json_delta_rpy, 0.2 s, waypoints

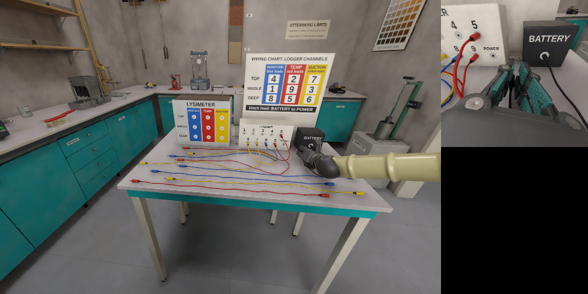R 914 -327 902, 96 5 -26, -3 -95 -31, 12. Base. Camera 141 9 1319, 88 9 -47, 10 -99 0

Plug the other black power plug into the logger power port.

{"arm": {"position": {"x": 2.0, "y": -0.5, "z": 0.5}, "grip": 0.00}}
